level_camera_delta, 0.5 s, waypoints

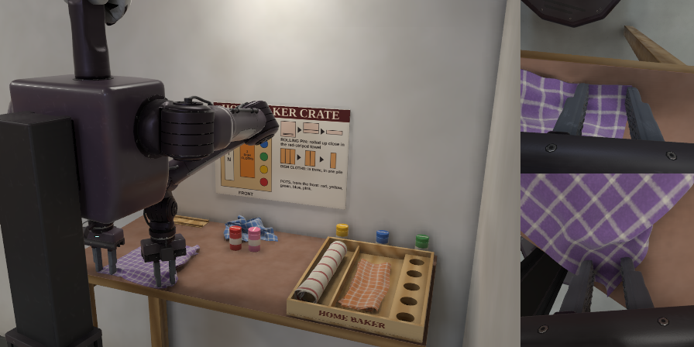R -257 658 1224, 0 100 0, 91 0 41, 26. L -439 658 1296, 0 100 0, -93 0 36, 36. Base. Camera 672, 0 28 96, 100 0 0

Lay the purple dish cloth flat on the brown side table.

R506500498500500500501 L495501502500500500501 B500500500
